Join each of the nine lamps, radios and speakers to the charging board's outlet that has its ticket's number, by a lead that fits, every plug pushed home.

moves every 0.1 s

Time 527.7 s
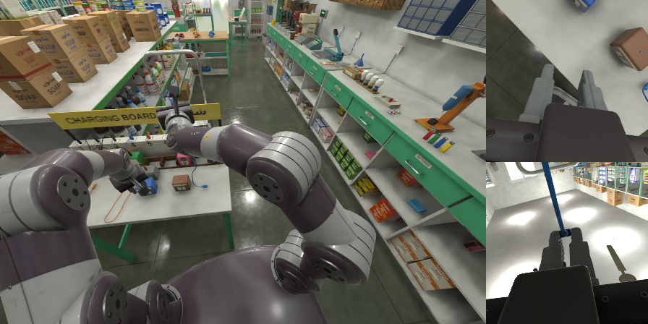C548 R440567381460501592408500460012e516546288 L397640339478595523572500570031e434547273

R502487498502500501500
R502490498502500501500
R501492498
R501494499
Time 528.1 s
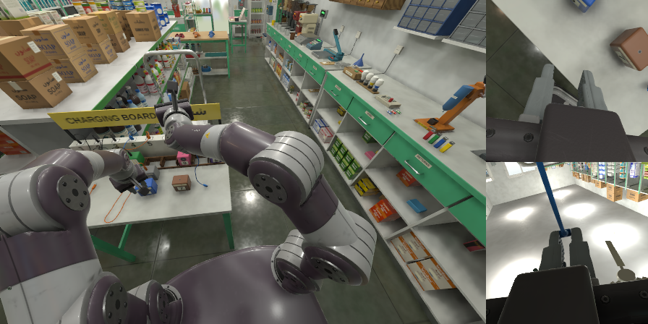C548 R440562381460498592408500460012e517545288 L397640339478595523572500570031e434547273

R501496499
hold
hold
hold
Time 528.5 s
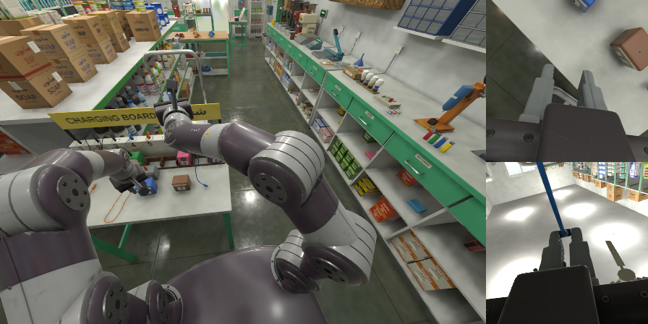C548 R440562381460498592408500460012e517545287 L397640339478595523572500570031e434547273

hold
hold
R502499499 L502499500
R503499499
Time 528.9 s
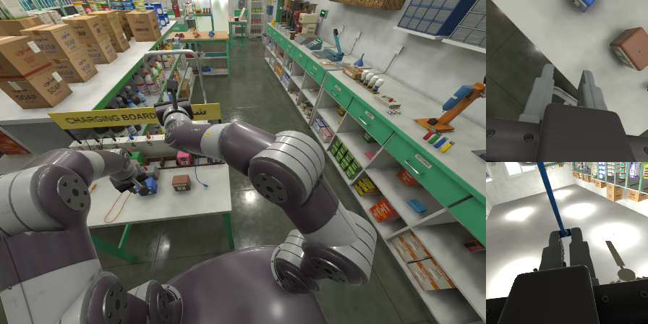C548 R440562381460498592408500460012e517545287 L397640339478595523572500570031e434547273

hold
hold
hold
R502498505500501500500
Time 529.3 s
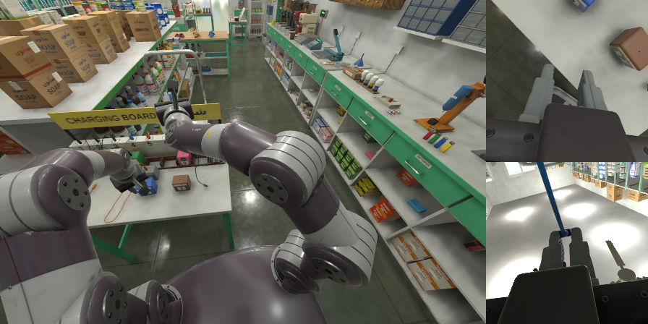C548 R441562381460498592408500460012e517545287 L397640339478595523572500570031e434547273

R504498511500502500500
R507498519501504501500 L501499499
R510499526501505501500
R511498528501505500500
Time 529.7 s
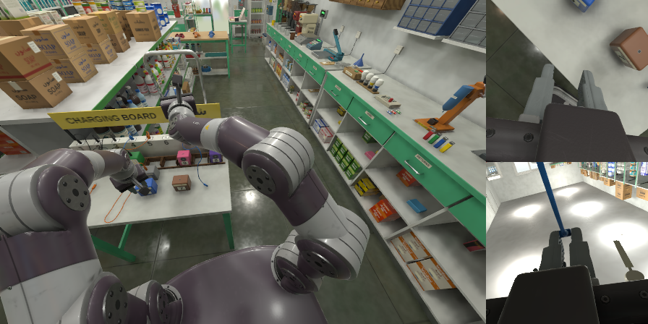C548 R443562390465498593406500465012e515547292 L397640339478595523572500570031e434547273

R511497522501504500500
R509499506
R505502488500500501500
R501503470499497500500
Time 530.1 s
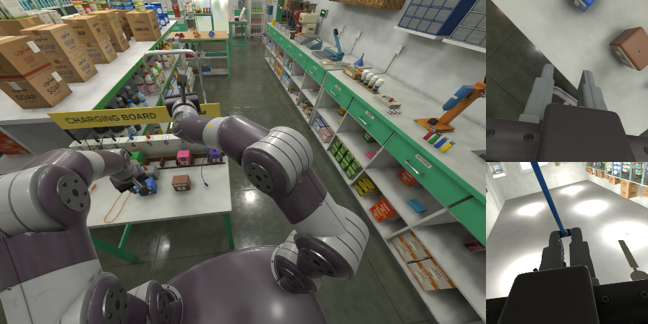C548 R446562391467497594406500467012e515547292 L397640339478595523572500570031e434547273

R499504458499494499500
R498506452499493500500e517486477 Le500501501
R497508452498493500500
R496513451498492499500
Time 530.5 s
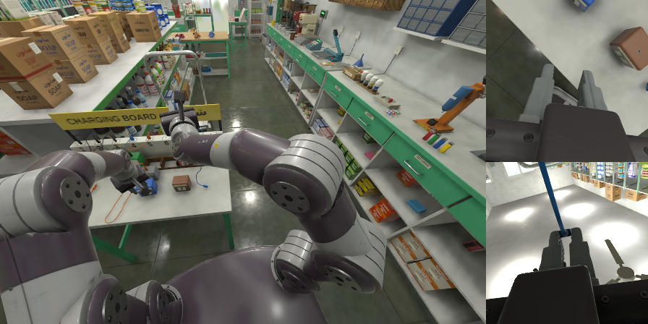C548 R445566372458499591409500458012e522543283 L397641339478595523572500570031e434548273

R496520450497492498500
R497529451496492498500
R497538456495492497500
R496542462495492496500
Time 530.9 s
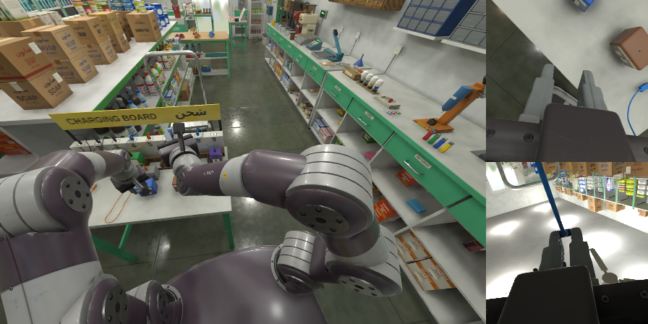C548 R443578354449504586414500449012e527542277 L397641339478595523572500570031e434548273

R496542468494493496500
R497538473495494497500
R498532478496495498500
R499521485497497498500
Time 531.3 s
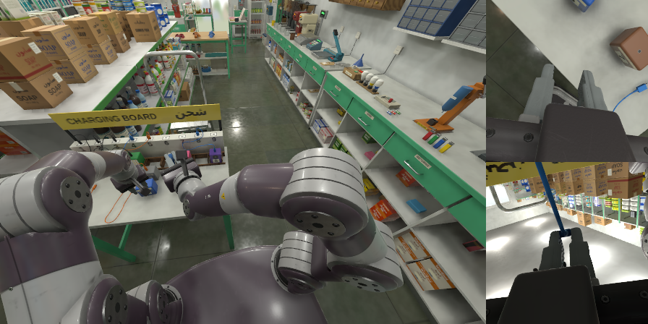C548 R442594342442512580419500441012e526543276 L397641339478595523572500570031e434548273

R500509492498498499500
R500503497
hold
hold
hold
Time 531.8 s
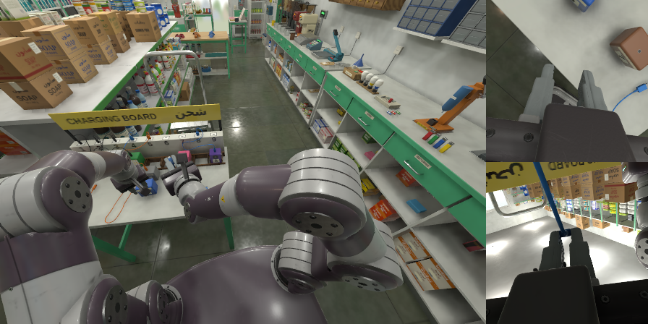C548 R441597340440514579420500440012e525544276 L397641339478595523572500570031e434548273

R507502499497503501500e499495500 Le500501500
R514506498493507502500 L501499499500500500519
R524512497486513504500 L501499500500501501500
R536519497479519507500 L501501501498503502500
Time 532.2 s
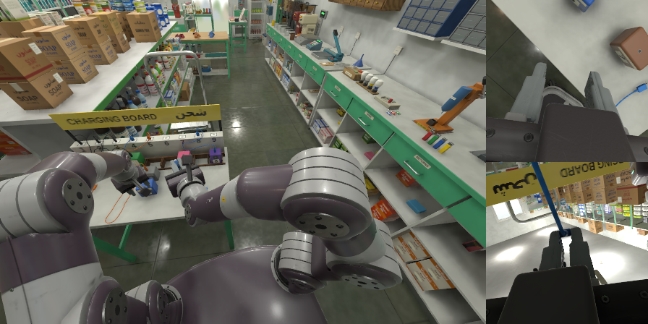C548 R447600340448521583415491449012e526542276 L397641339477595523572501569050e435549273

R549526497473527510500 L501505505494510505500
R558533498468534514500 L501509508489519509500
R561537497467539517500 L500515512482529515500
R559538497467542519500 L499519516478536519500
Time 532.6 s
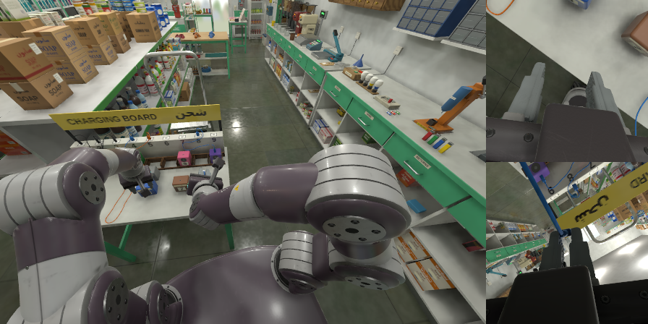C548 R469614339478551583408460501012e531539274 L397646342470594514586521546050e434552281

R554539496469545521500 L499521519476541522500
R547538495472546521500 L500520519476544523500
R540538494476546521500 L503517518477545523500
R534537493479547522500 L507513518477545523500
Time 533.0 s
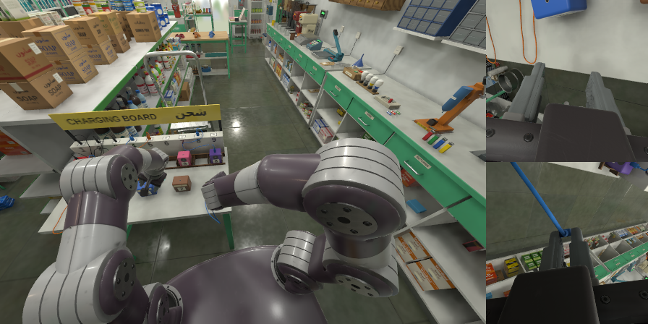C548 R490631337506580560449451570012e531539276 L396655350447585508581553475050e438561293

R527537492481549523500 L513510518478546524500
R522537492483550522500 L518509518479547524500
R517537491486550521500 L525510519481547524500
R512537490489550520500 L533513520482548525500
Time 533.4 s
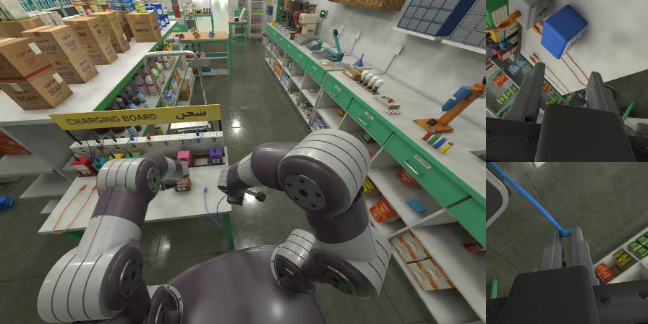C548 R499648334510595530528468591012e526541283 L403660358431568526522554419050e445568297

R509536490491550519500 L541516520484548525500
R508535490493549518500 L549519520485548524500
R506530491495543514500 L557521522486548524500
R505524492496535511500 L563524522488548523500
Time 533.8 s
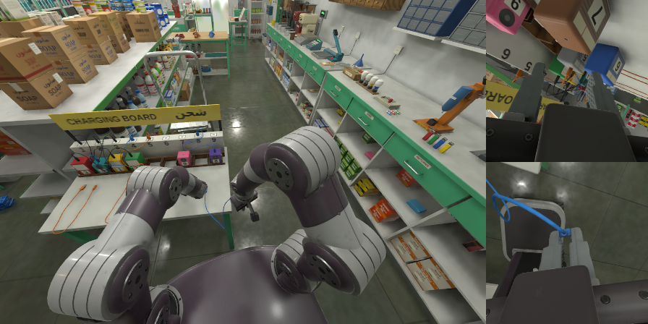C548 R503663331501599515586492550012e523546292 L423667368440554559446527420050e454576299

R504516494498524508500 L562531520491544520500
R503508496499514505500 L554536516493537516500
R501503498499506502500 L538534511496526510500
L522528505498516505500
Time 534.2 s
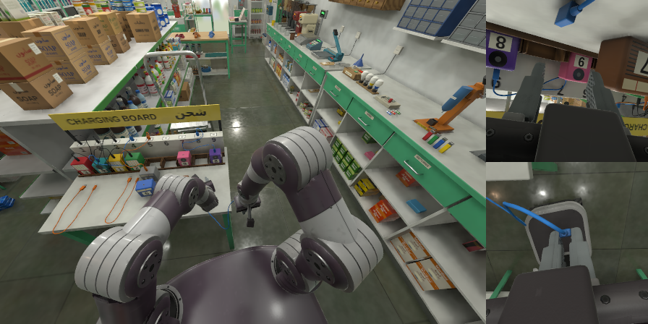C548 R504668329496599513596500527012e522548295 L445682375464550579410501457050e460589302

L510516501
L503505499500503500500
hold
hold
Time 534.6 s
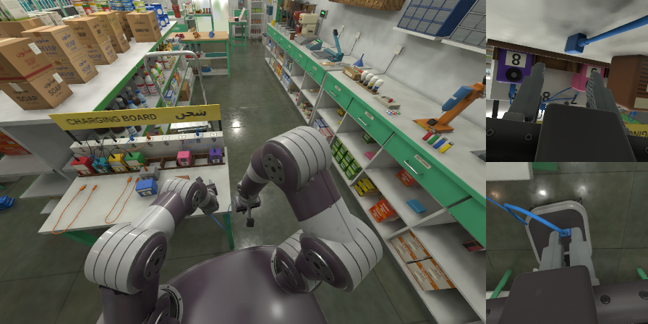C548 R504668329496599513596500527012e522548296 L447686376469550581407499464050e460593303

hold
hold
R499499499 L499499500
R498500499
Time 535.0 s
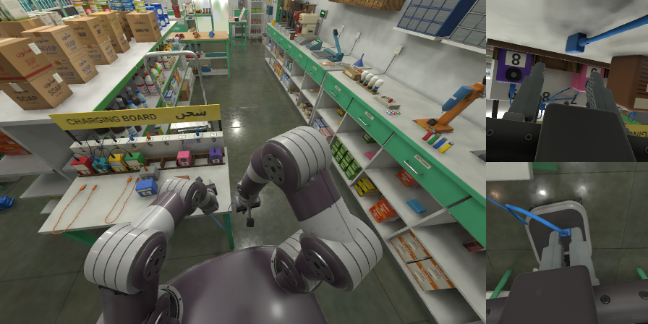C548 R504668329496599513596500527012e522548295 L447686376469550581407500464050e460593303

R499500499 L499499499
hold
hold
hold
L499500498
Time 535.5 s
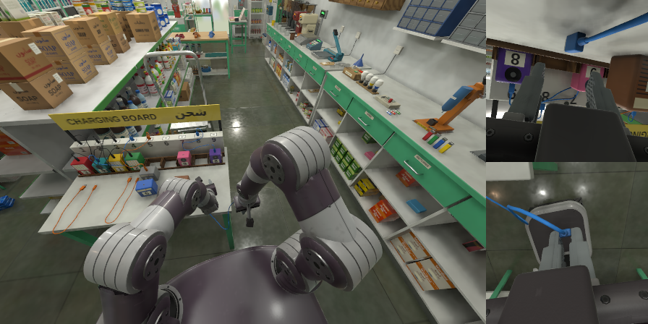C548 R503668329496599513596500527012e522549296 L447686376469550581407500464050e460593303

L498501496500501500500
L497501494500502500500e495503494
L497502493501502500500
L497504493501502500500
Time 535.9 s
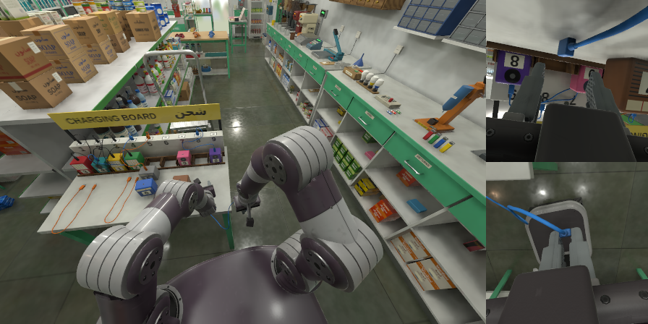C548 R503667329496599513596500527012e523548295 L446686374471550582406500466050e458593301

L497505495
L497508497
L498508498
L499505498
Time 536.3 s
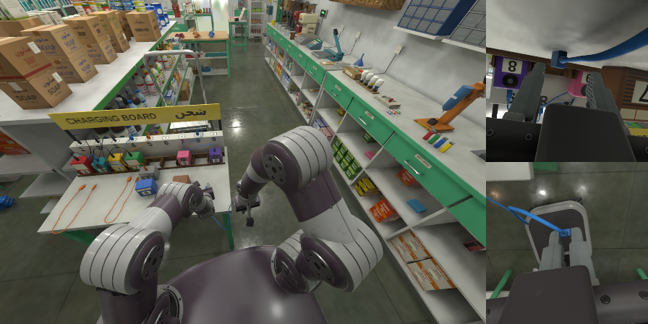C548 R503667329496599513596500527012e522548295 L445690373471550582406500467050e458596302

L498501498
L495500497
L492500496
L491499496
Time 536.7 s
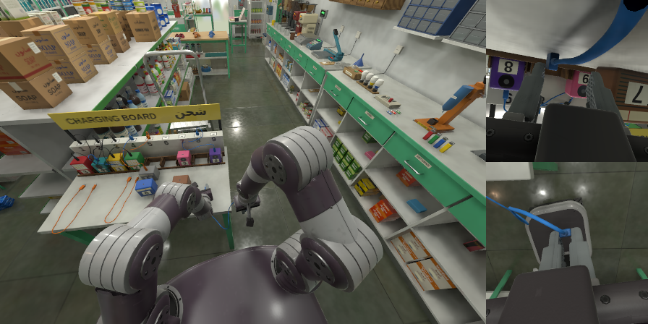C548 R503667329496599513596500527012e522548295 L443690372471550582406500467050e456596302

L491498497
L495497496
L501496496
L508493495
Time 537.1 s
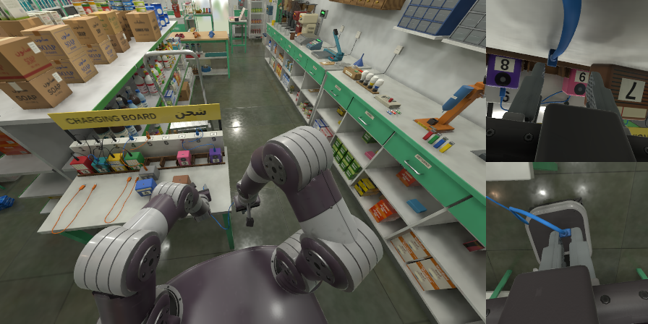C548 R503667329496599513596500527012e523548295 L441689370471550582406500467050e455595301

L512490494
L513489494
L512490495
L507494497
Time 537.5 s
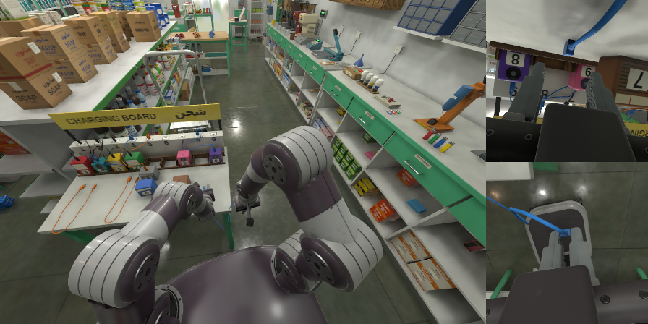C548 R503667329496599513596500527012e522548295 L446685368471550582406500467050e458591299

hold
hold
R500499499501497500500
R500499499501493500500 L501499499
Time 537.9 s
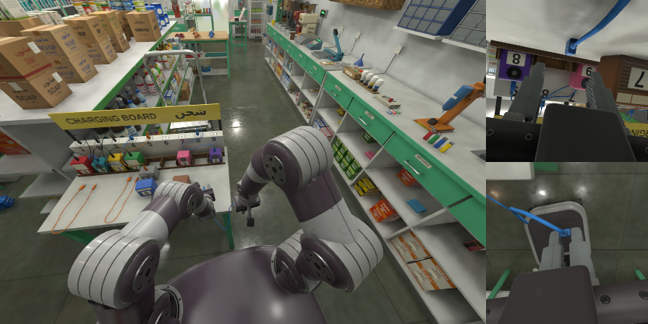C548 R503667329496599513595500530012e523548295 L447685368471550582406500467050e459591299

R501499499500487500500 L502500501500501500500
R502499499500481500500 L502501504
R502499499500475500500 L502502506500502500500e498505498
R503499499500471500500e502499506 L503502507500503500500e497506496
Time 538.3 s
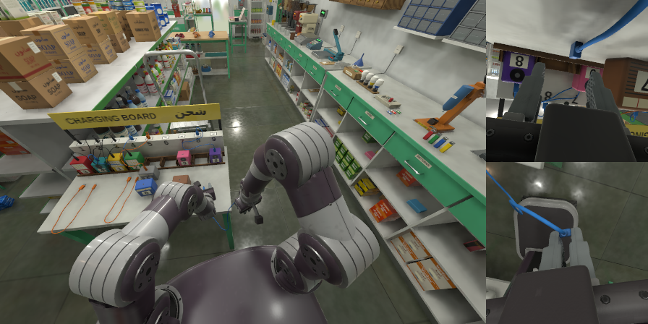C548 R504666329492599511582500558012e523547296 L448686371473550582405500469050e459592299

R503500498500470500500e501497505 L503503507e498507498
R503499499500469500500e501499505 L503505505500501500500e499508500
R503500499500469500500e502500504 L502508501e500509500
R503499499500469500500e502500504 L502508500e499509499
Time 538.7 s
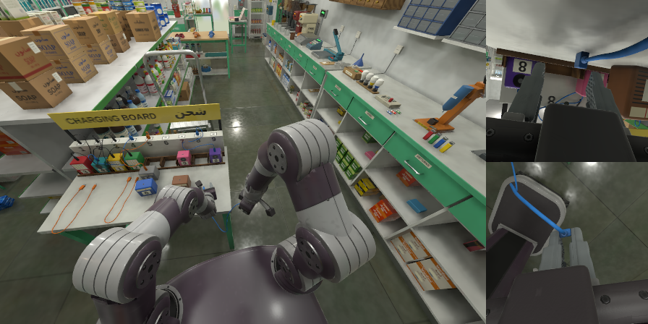C548 R505667329488599506548500588012e524547299 L449689373474550583404500470050e458596299

R503499498500473500500e502500504 L502505500e499507498
R502499498501477500500e501500503 L502502499e500504497
R501500498501484500500e500500503 L505499500e501502497
R501500498500490500500 L508499501e503502497
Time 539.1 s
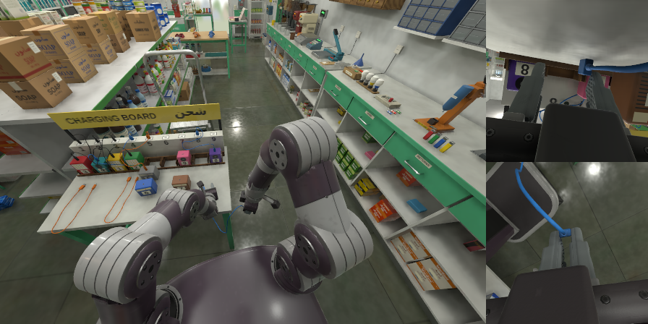C548 R506667329486599503520500598012e525546300 L450690373474550583404500471050e459598298

R501499499500495500500 L509499502
L510499502
L510499502
L508499501500501499500
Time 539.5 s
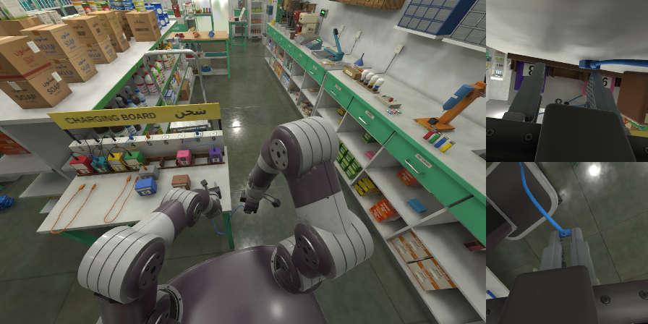C548 R506666329486599502517500599012e526546300 L454689374474550583404500471050e461598297

L504498500
L500496497500500500500
L495492493
L491489490
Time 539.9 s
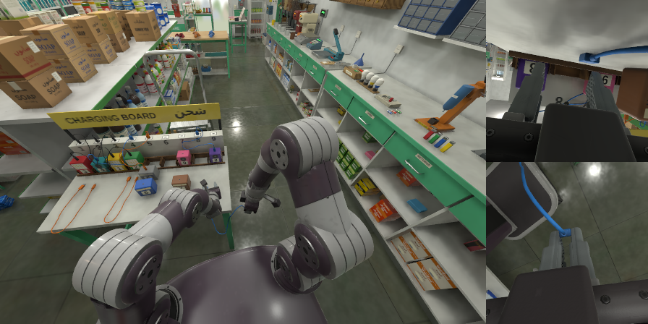C548 R506666329486599502517500599012e526546300 L454688373475550583404500471050e461596296

L489489489
L490491491
L494495494
hold
